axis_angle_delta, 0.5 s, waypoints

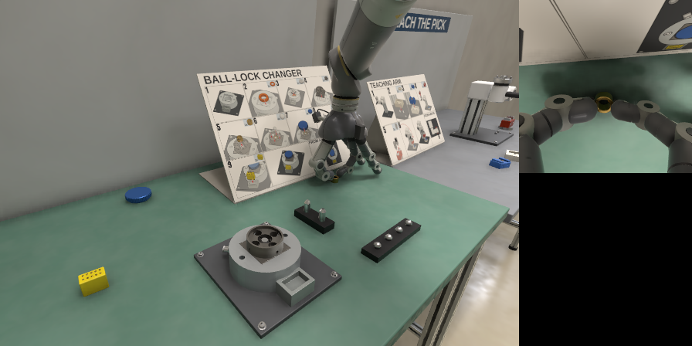R 770 -179 14, 0 0 -100, 9 -100 0, 13, tips 0 -21 158, 30 121 160, 0 16 160, -30 119 162. Base. Camera 232 264 337, 83 -35 -43, -39 -92 1

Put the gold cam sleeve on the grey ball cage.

position: -1.2 1.7 6.0; rotation: 0.00 -0.14 0.99 5.7; gripper: 0.0; thumb: 0.0 0.8 -0.4; index: 0.0 -1.5 1.0; middle: 0.0 -1.2 -0.5; ring: 0.0 -1.0 0.8
